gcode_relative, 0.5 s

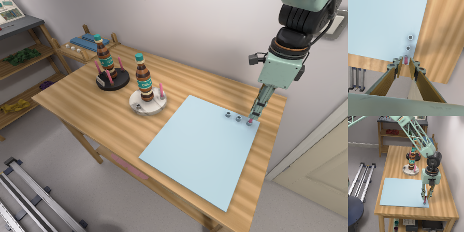R 875 -319 90, 0 0 -100, 100 7 0, 26. Camera 365 -294 567, 53 36 -76, 53 -85 -3

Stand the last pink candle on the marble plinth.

G91 G1 X0.0 Y0.0 Z0.0 A0.0 B0.0 C0.0 S7.0
